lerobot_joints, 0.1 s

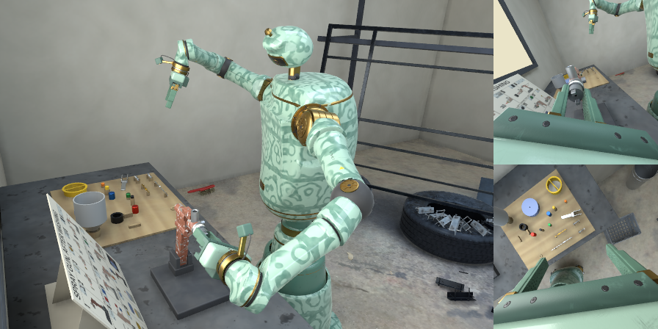R joints 117 64 -85 115 131 -116 91, 468 -304 355, 35 0 -94, -1 -100 0, 110. L joints 16 79 -29 68 -37 108 0, 410 461 215, 33 -94 0, -80 -28 -53, 26. Torso joints 337. Base. Camera 493 1230 708, -21 -90 -37, -98 21 4
{"right_j1.pos": 117.3, "right_j2.pos": 64.1, "right_j3.pos": -84.7, "right_j4.pos": 115.3, "right_j5.pos": 131.0, "right_j6.pos": -116.4, "right_j7.pos": 90.7, "right_grip.pos": 100, "left_j1.pos": 15.5, "left_j2.pos": 79.2, "left_j3.pos": -29.1, "left_j4.pos": 67.6, "left_j5.pos": -37.0, "left_j6.pos": 108.2, "left_j7.pos": 0.4, "left_grip.pos": 24, "t1.pos": 337.2, "forward.pos": 0.0, "left.pos": 0.0, "turn_left.pos": 0.0}

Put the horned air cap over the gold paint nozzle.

{"right_j1.pos": 117.1, "right_j2.pos": 64.2, "right_j3.pos": -84.7, "right_j4.pos": 115.1, "right_j5.pos": 130.9, "right_j6.pos": -116.3, "right_j7.pos": 90.4, "right_grip.pos": 100, "left_j1.pos": 15.5, "left_j2.pos": 79.1, "left_j3.pos": -29.1, "left_j4.pos": 68.7, "left_j5.pos": -36.3, "left_j6.pos": 106.6, "left_j7.pos": 1.3, "left_grip.pos": 0, "t1.pos": 337.2, "forward.pos": 0.0, "left.pos": 0.1, "turn_left.pos": 0.0}
